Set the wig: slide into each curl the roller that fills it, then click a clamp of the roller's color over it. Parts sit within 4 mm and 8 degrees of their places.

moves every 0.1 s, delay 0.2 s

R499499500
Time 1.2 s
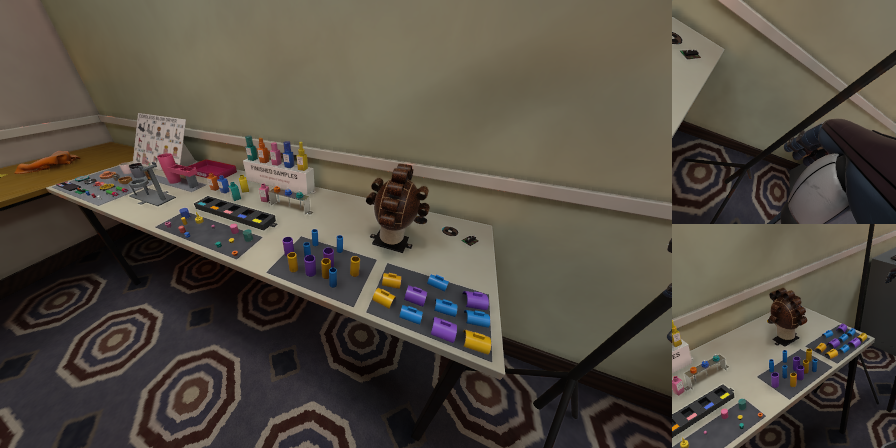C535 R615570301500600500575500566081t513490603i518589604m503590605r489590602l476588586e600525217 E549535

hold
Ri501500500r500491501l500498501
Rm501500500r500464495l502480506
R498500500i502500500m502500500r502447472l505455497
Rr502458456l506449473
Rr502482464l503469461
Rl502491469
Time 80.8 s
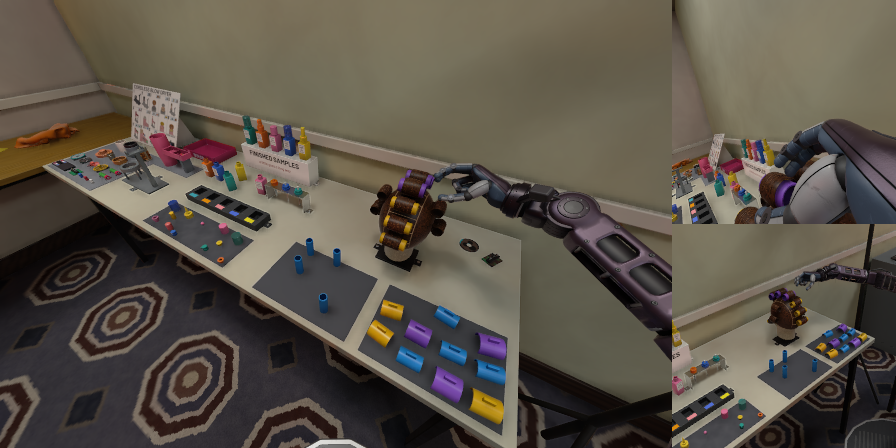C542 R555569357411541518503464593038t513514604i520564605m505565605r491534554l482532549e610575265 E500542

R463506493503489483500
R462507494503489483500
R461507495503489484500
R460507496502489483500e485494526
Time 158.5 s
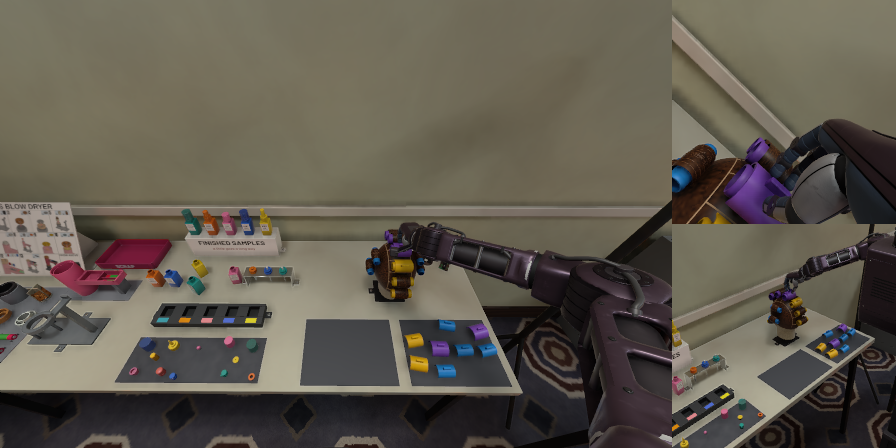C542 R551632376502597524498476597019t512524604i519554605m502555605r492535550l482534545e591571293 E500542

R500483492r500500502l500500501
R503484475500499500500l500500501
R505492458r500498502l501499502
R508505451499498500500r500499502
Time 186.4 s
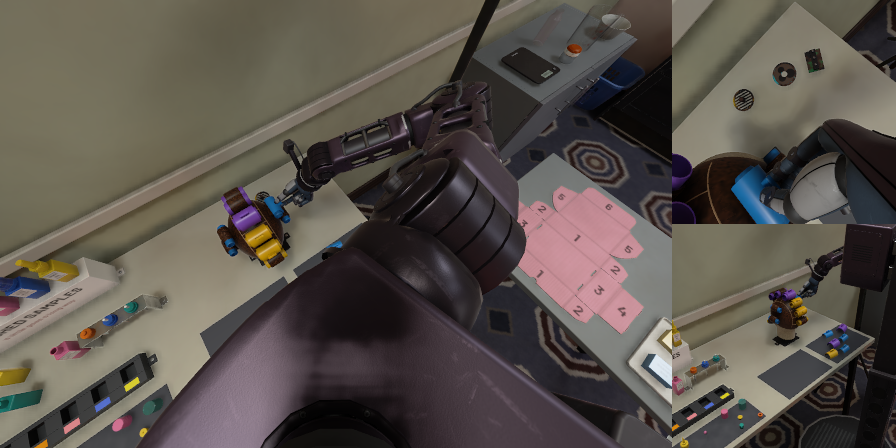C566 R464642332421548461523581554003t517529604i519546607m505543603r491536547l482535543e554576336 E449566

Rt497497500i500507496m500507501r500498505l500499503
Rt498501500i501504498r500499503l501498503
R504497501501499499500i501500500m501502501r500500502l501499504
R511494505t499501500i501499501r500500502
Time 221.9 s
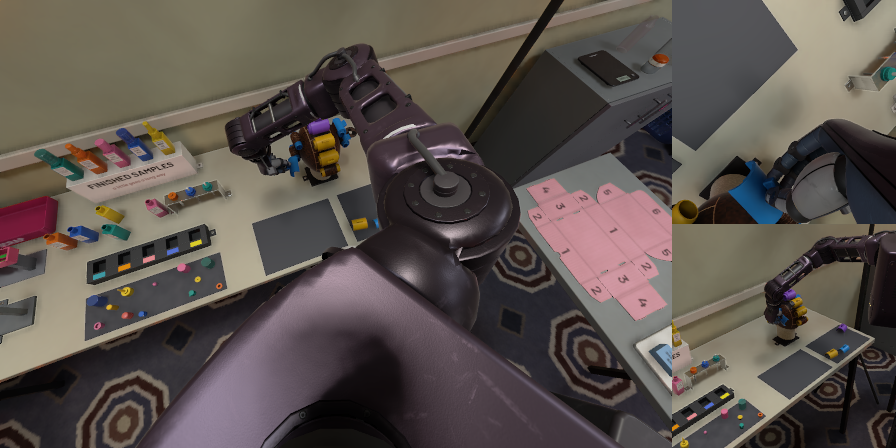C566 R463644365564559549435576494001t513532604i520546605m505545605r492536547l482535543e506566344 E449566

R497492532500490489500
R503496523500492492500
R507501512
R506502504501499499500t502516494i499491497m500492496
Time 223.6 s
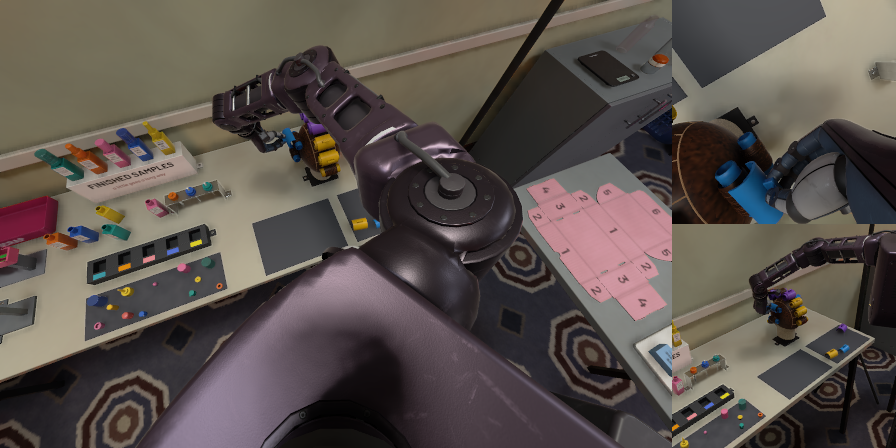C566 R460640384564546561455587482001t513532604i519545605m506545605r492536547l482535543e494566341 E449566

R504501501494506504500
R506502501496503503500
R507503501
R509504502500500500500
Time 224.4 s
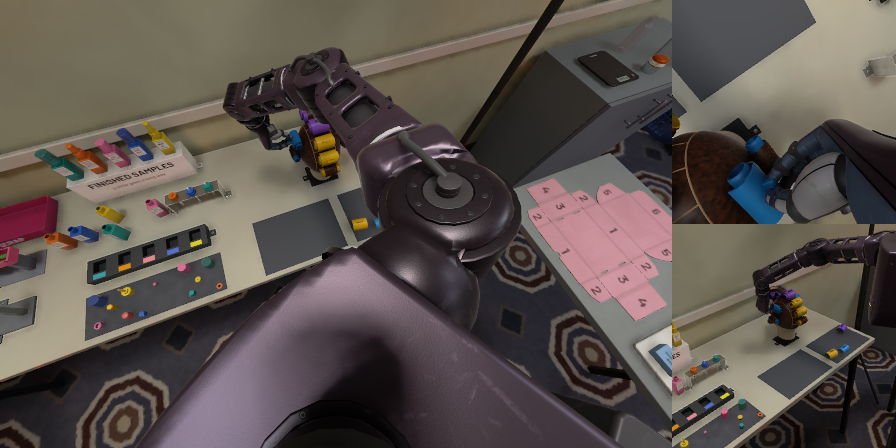C566 R465642386565556551447582478001t512531604i519545605m506545605r492536547l482535543e499567342 E449566

Rt503519492i499493497
Rt503520492i499492497m499491496
hold
R510505503
R504502500500500500500
R498498497
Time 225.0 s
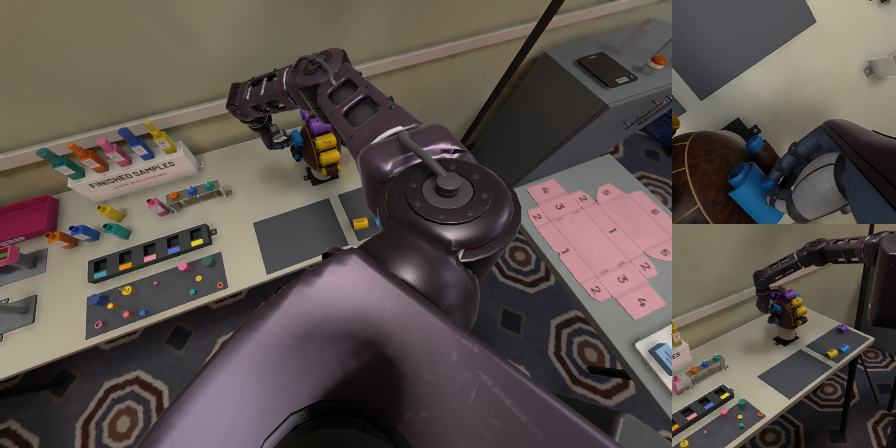C566 R466642386565556552447582478001t512531604i519545605m505544605r492536547l482535543e500568343 E449566

R497497497
hold
Rt502517493m500492495
Rt501513495i499494497m500493496
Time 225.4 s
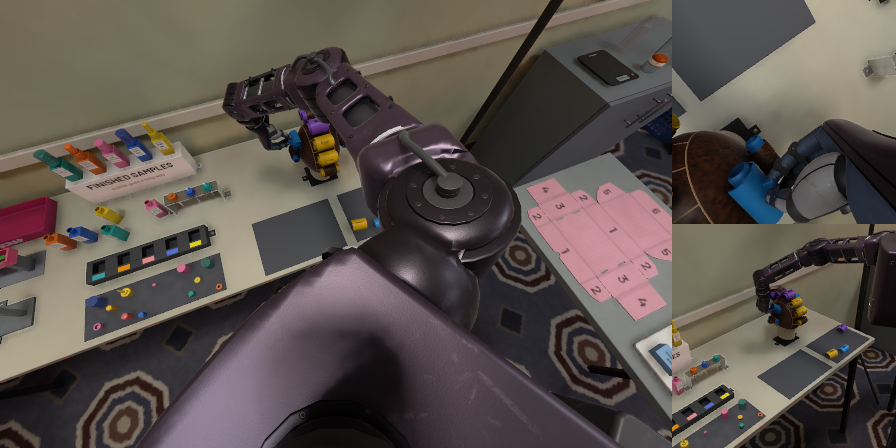C566 R464642385565556551447582478001t513532604i519545605m505545605r492536547l482535543e498567341 E449566

Rt502516494i498492497m499492495
R501499498t502518493m498491495
R502500498t502519492i498491496
R502501499t502516494i499493497m500492496
Rt502513495i499494497m500493496
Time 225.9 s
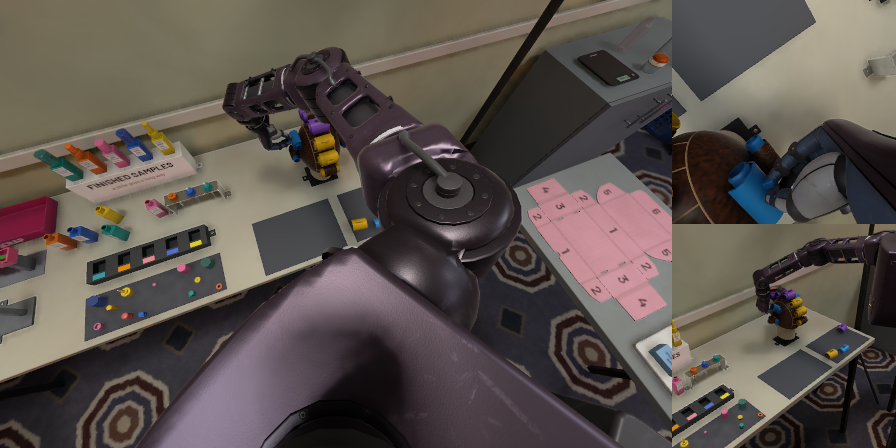C566 R464642385565556551447582478001t513532604i519545605m505545605r492536547l482535543e498567342 E449566

Rt502516494
Rt502518493i499493497m499492496
Rt502515495i499494498m500494497
Rt501505498i500498499m500498499
Rt500499500i500501500m500501500
Rt500497500i500504500m500503500
Rt500495500i500506500m500505500
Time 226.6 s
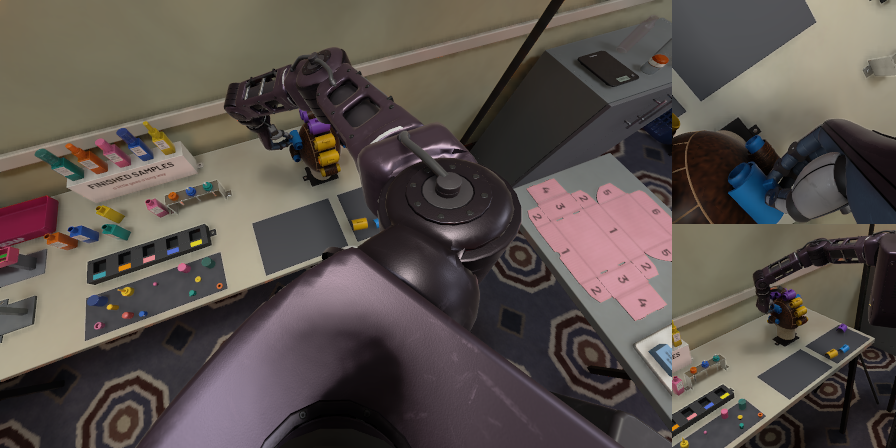C566 R465642385565556552447582478001t512531604i519544605m505545605r492536547l482535543e499567342 E449566

Rt500493500i500508501m500509500r500500501l500500502
Rt501493500m500507500r500498505l500499503
Rt501494500r500499504l500498505
R499498497t501500500i501502500r500497504
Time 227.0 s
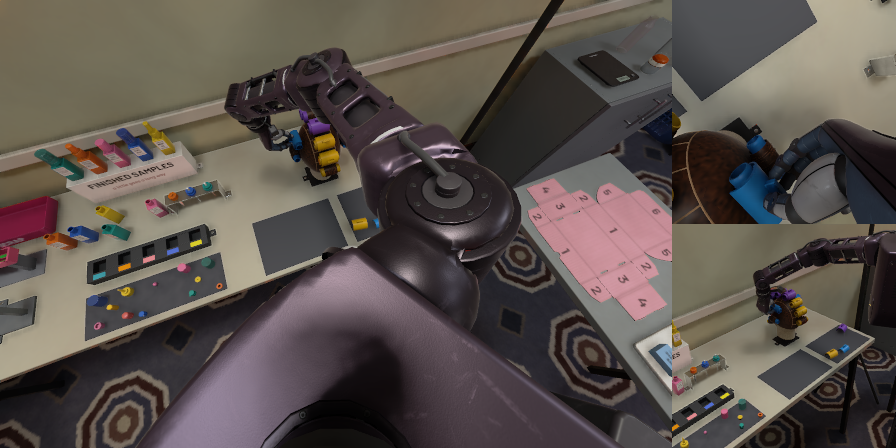C566 R465642385565556551447582478012t512526604i519550605m505551605r492536547l482535543e499568342 E449566

R493494494499499500500t500502500r500498503l500500502
R488491489498497501500l501500501
R492493481494493502500l501500501
R501497475489489503500r500501501l500500501
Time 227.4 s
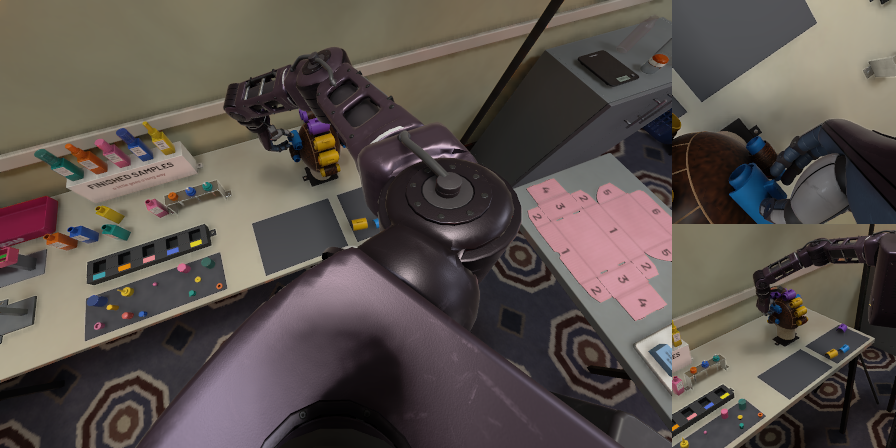C566 R464642384565556552447582478020t513522604i520554605m505555605r492533553l482533548e498567342 E449566

R510502473486487504500l500500501e525493509
R515506473486486504500r500501501l500500501
R520509474486486503500
R522511474486486503500
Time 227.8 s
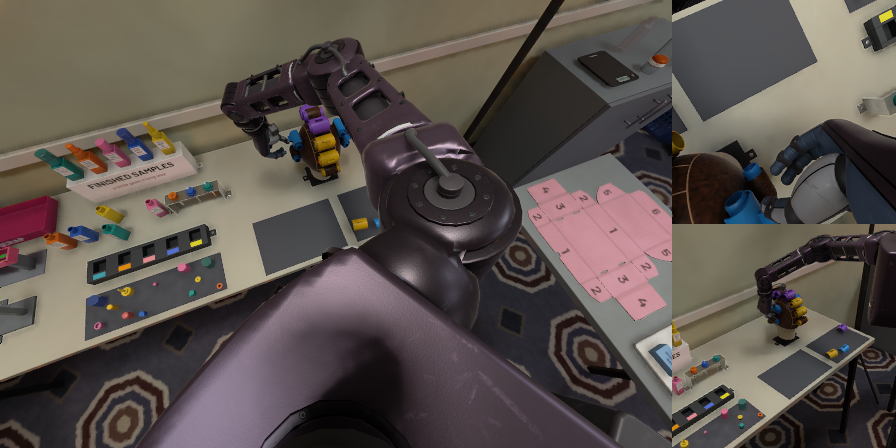C566 R463641376555565552448576460019t513524604i520555605m505555605r492533554l482533549e505564344 E449566

R524513475486486504500
R527514476486486504500
R529515476486485503500
R530516477486485503500
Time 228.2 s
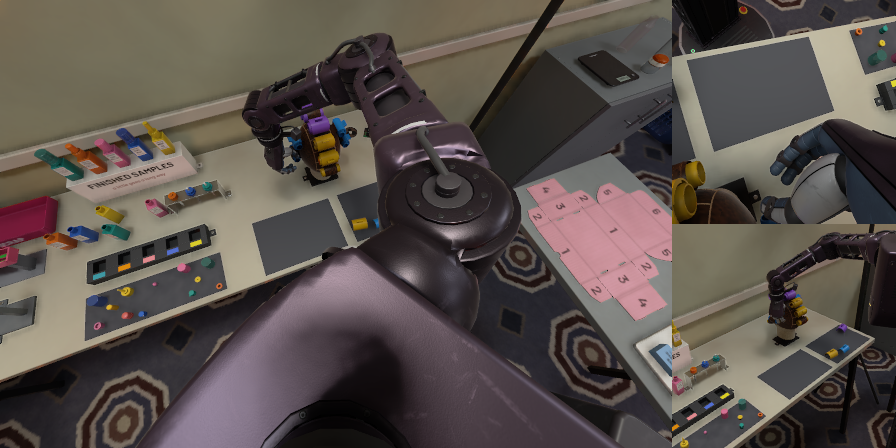C566 R471646365541578548456563436019t513524604i520555605m505555605r492534555l482533550e517565346 E449566

R531517478486486503500
R532518478486486504500
R533518480487485504500
R535519481487485504500
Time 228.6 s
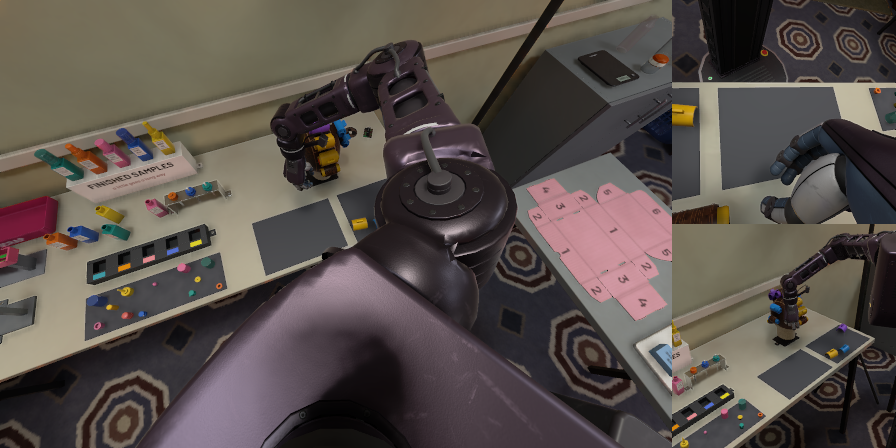C566 R485654355526589537471544415019t513524604i520555605m505555605r492534555l482533550e531568345 E449566

R536520483487485504500e516505496
R536521484487485504500
R535521486488484504500
R536522486488484504500
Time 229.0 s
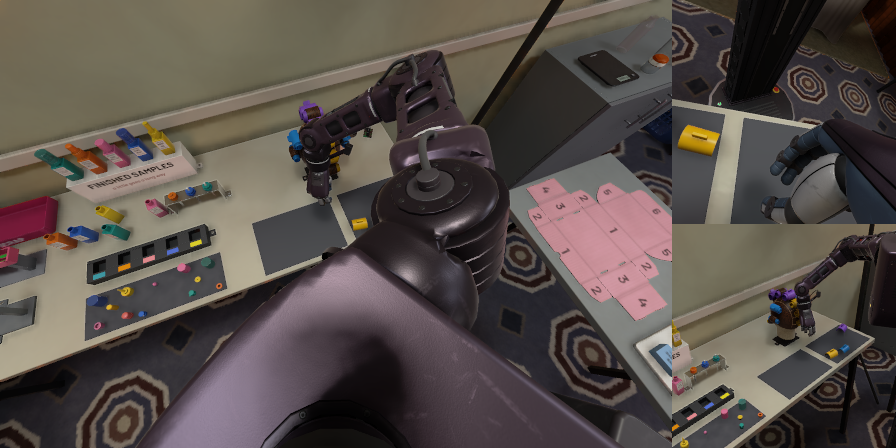C566 R497661348515595526486528405019t513524604i520555605m505555605r492534555l482533550e537570344 E449566

R537523486488484504500
R536525487488485504500
R529525489490488504500
R522523492493490503500
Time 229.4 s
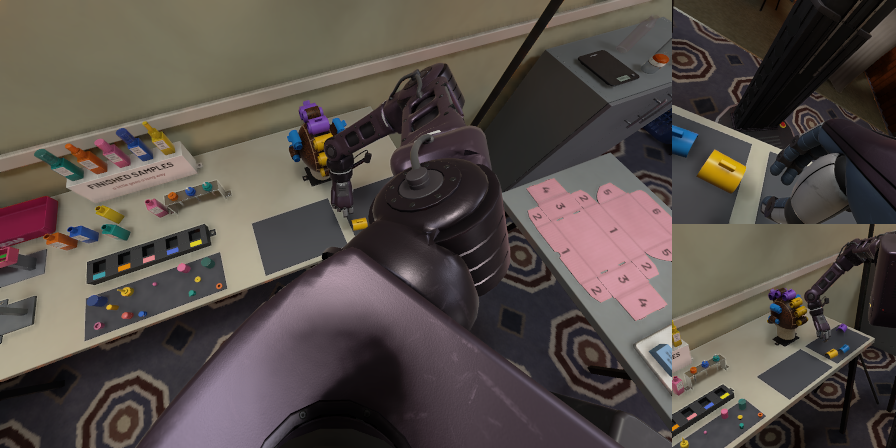C566 R512671342505599511507510401019t513524604i520555605m505555605r492534555l482533550e541574341 E449566

R511518495
R503512498499498500500
hold
hold
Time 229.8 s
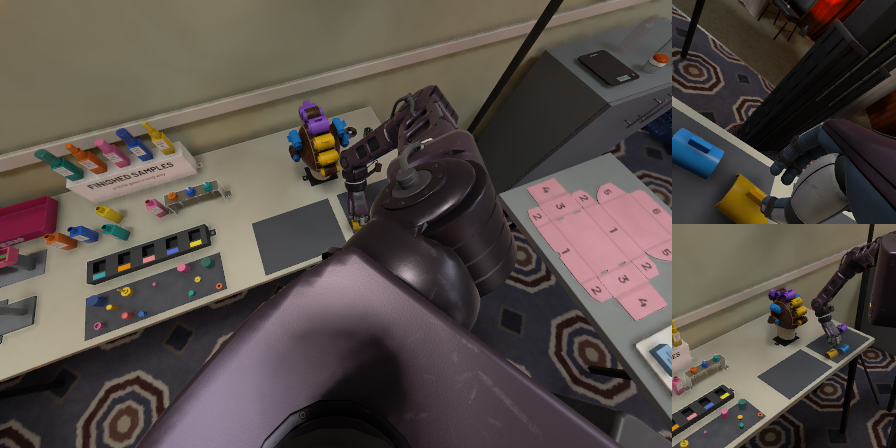C566 R521681338500600500521500402019t513524604i520555605m505555605r492534555l482533550e540581338 E449566

hold
R500500499
R500501499
R499508499
R499514500500501500500
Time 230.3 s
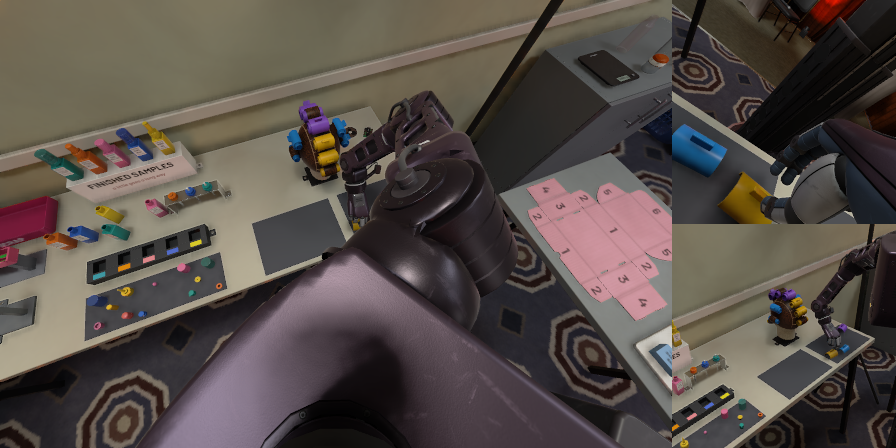C566 R521682338500600500521500402019t513524604i520555605m505555605r492534555l482533550e539583338 E449566

R499515500
R499512499
R500507499
R500502499501500500500
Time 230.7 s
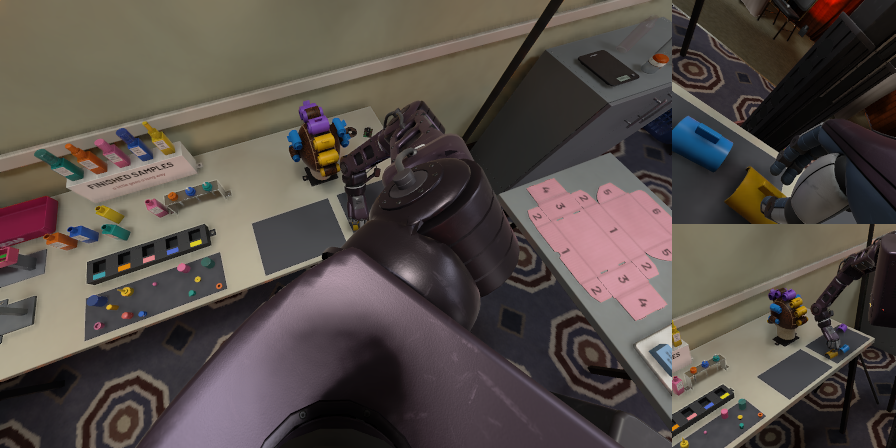C566 R521687338500600499520499402019t513524604i520555605m505555605r492534555l482533550e536588335 E449566

hold
hold
hold
hold
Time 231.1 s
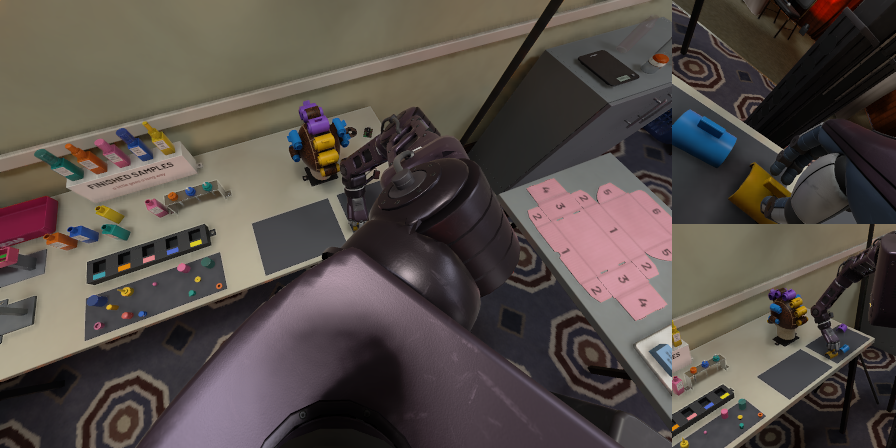C566 R521689338500600500520500402019t513524604i520555605m505555605r492534555l482533550e536588335 E449566

R499500500
R499500501
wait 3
Rt500505500i500495500m500496500
hold
Rt500505500i500495500m500495500
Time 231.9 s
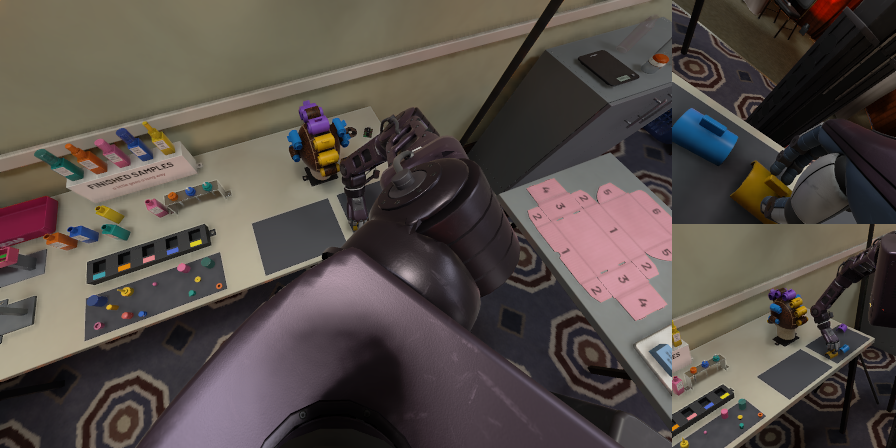C566 R521689339500600500520500402019t513524604i520555605m505555605r492534555l482533550e535589335 E449566

Rt500504500i500495500m500495500
Rt500504500i500495500m500495500
Rt500501500i500494500m500501500
Rt500502499i499497499m500499499
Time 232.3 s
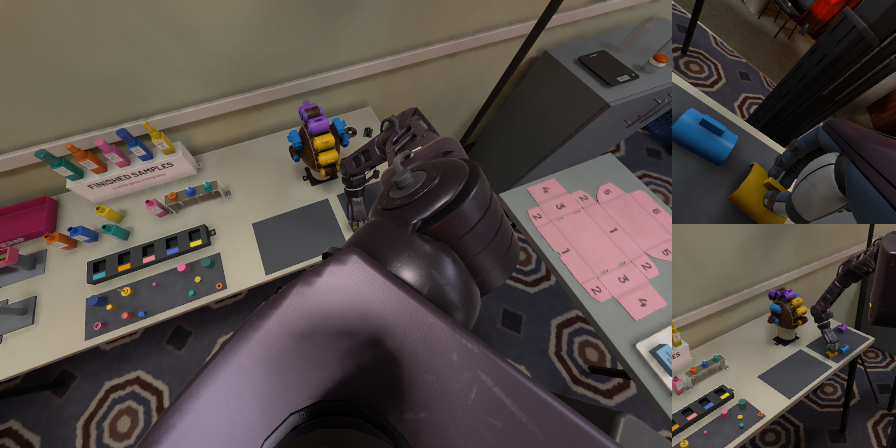C566 R521689339500600500520500402008t513529605i520549606m505550605r492534555l482533550e535589335 E449566

Rt500509497i499496498m500496498r500500499l500500499
R499495499r500500498
R499486499501500501500l500500498e507485508
R497480501506499501500i499497499m500497499r500501498
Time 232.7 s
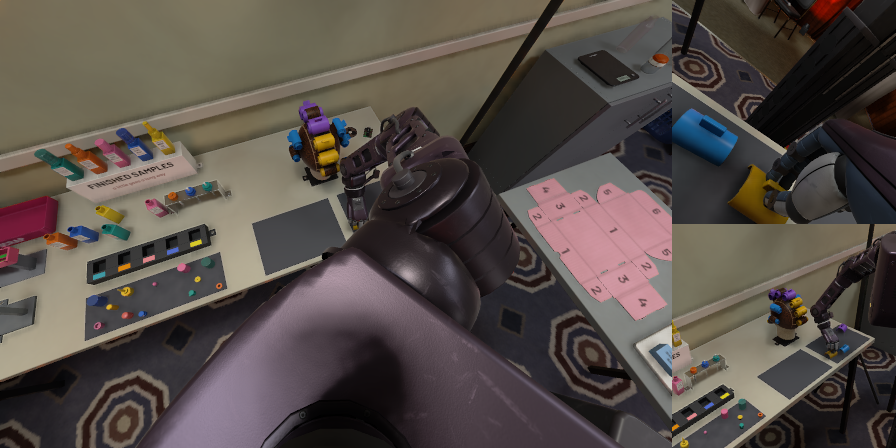C566 R521689339500600500520500402004t512530604i520546605m505547604r492534555l482533549e536588336 E449566

R493479503512498502500t501509497i499496498l500501498
R489481505517498503500t501510497m499496498r500501498
R489484505518498504500t501511496i498495498m499495498l501501498
R488486505519497504500t502512496i498494498r500500498
